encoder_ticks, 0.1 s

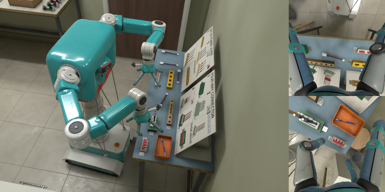R joints 68 74 -55 119 -96 88 -19, 446 -298 142, 19 0 -98, -19 -98 -3, 76, tips 0 -46 123, 96 0 109, 0 43 123, -96 0 108. L joints 79 35 -61 115 -98 94 -124, 377 50 130, 7 -12 -99, -79 60 -13, 126, tips 0 105 99, 104 0 100, 0 -104 100, -104 0 100. Torso joints 374. Base. Camera 597 -986 1136, -15 66 -73, 97 26 3
2827,2887,1417,3399,958,3052,1830,76,0,-46,123,96,0,109,0,43,123,-96,0,108,2951,2451,1353,3362,936,3116,638,126,0,105,99,104,0,100,0,-104,100,-104,0,100,374,0,0,2048

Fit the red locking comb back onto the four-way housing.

2765,2901,1397,3391,916,2989,1696,68,0,-47,123,96,0,110,0,35,122,-95,0,109,2951,2450,1353,3361,936,3117,638,126,0,105,99,105,0,99,0,-106,98,-105,0,99,374,0,0,2048
